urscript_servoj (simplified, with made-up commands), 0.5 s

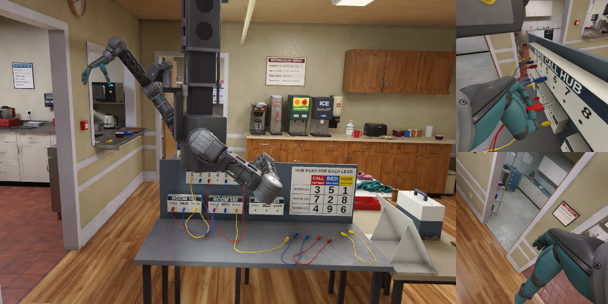R joints 152 44 -101 81 -74 99 -143, 470 -252 810, 0 0 -100, 100 0 0, 96, tips 15 -12 123, 21 106 124, 4 106 125, -13 107 122. L joints -51 36 -112 114 -98 -73 102, -276 -39 267, -19 -46 -87, -93 37 1, 2, tips 18 -35 106, 18 -59 108, 6 -45 62, -10 -43 56. Torso joints 483. Base. Camera 468 1631 812, -35 -92 -19, -93 35 3
right: servoj([2.6462, 0.7641, -1.7686, 1.4135, -1.2830, 1.7200, -2.5012])
right: rq_move(0)
right: set_thumb([0.015, -0.012, 0.123])
right: set_index([0.021, 0.106, 0.124])
right: set_middle([0.004, 0.106, 0.125])
right: set_ring([-0.013, 0.107, 0.122])
left: servoj([-0.8824, 0.6364, -1.9590, 1.9972, -1.7135, -1.2725, 1.7760])
left: rq_move(250)
left: set_thumb([0.018, -0.035, 0.106])
left: set_index([0.018, -0.059, 0.108])
left: set_middle([0.006, -0.045, 0.062])
left: set_ring([-0.010, -0.043, 0.056])
set_torso([0.483])
set_base([0.000, 0.000, 0.0000])

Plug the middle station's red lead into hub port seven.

right: servoj([2.6459, 0.7646, -1.7689, 1.4146, -1.2832, 1.7198, -2.5006])
left: servoj([-0.8962, 0.5695, -1.9413, 1.9398, -1.7038, -1.2790, 1.7717])
left: rq_move(255)
left: set_thumb([0.018, -0.045, 0.101])
left: set_index([0.020, -0.049, 0.101])
left: set_middle([0.006, -0.045, 0.061])
left: set_ring([-0.010, -0.043, 0.055])
